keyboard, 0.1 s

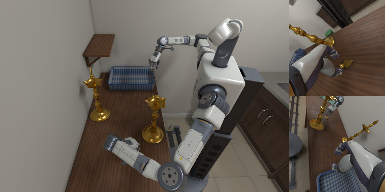R 113 640 1107, 0 100 0, -56 0 -83, 36, tips 15 21 124, 23 72 125, 7 72 125, -10 40 66, -22 39 59. L -45 856 484, -6 99 10, -86 0 -51, 42, tips 15 -18 125, 23 -75 126, 6 -75 126, -10 -40 66, -22 -40 59. Base. Camera 1721, 2 64 76, 100 -4 0

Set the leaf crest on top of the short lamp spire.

R> x1 L> f3
